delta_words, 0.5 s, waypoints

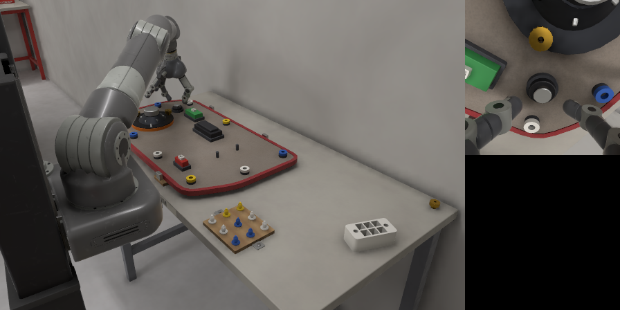R -237 572 1520, 3 98 18, -92 -4 39, 50, tips 0 -37 176, 30 117 164, 0 36 179, -30 114 165. Base. Camera 1516, -1 48 87, 100 2 0

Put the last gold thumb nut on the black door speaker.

R up 4 tipaway 0 open 1t500500500i500510492m500500500r500510492 B500500500
